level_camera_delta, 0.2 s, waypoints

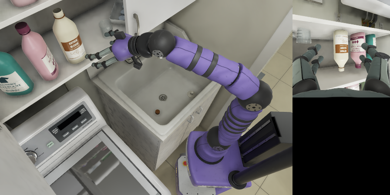R -157 500 512, -80 46 38, -43 0 -90, 104, tips 18 -60 147, 18 60 147, -18 60 147, -18 -60 147. Camera 1353, 0 85 53, 100 0 0

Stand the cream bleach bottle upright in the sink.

R499500501500500500499t500501500i500499500m500499500r500501500
